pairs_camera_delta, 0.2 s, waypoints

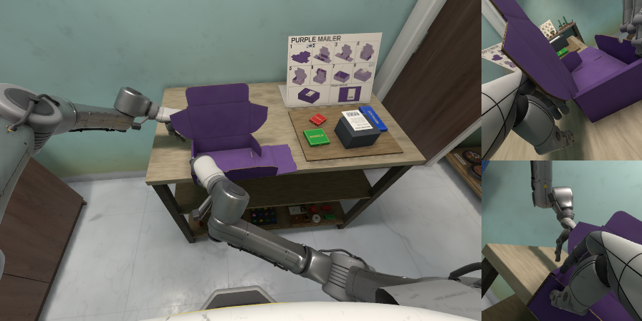R -143 41 704, -29 15 95, -43 -90 1, 17, tips 15 31 133, 16 80 135, 7 47 74, -11 44 66. L -207 -89 824, 25 63 74, -95 31 6, 26, tips 15 -29 134, 25 -71 135, 7 -72 136, -11 -72 131. Base. Head -5 52. Camera 1476, 0 -61 -79

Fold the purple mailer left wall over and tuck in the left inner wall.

R: position x=+0 y=+5 z=+9 rotation rx=-1.4 ry=+0.9 rz=-0.5 grip=-15 thumb thumb_x=+0 thumb_y=+1 thumb_z=+0 index index_x=+2 index_y=-9 index_z=-1 middle middle_x=+0 middle_y=+0 middle_z=+0 ring ring_x=+0 ring_y=+0 ring_z=+0 | L: position x=+2 y=+0 z=+1 rotation rx=+0.2 ry=+0.3 rz=+0.2 thumb thumb_x=+0 thumb_y=+0 thumb_z=+0 | base forward=+0 left=+0 turn_left=+0.0
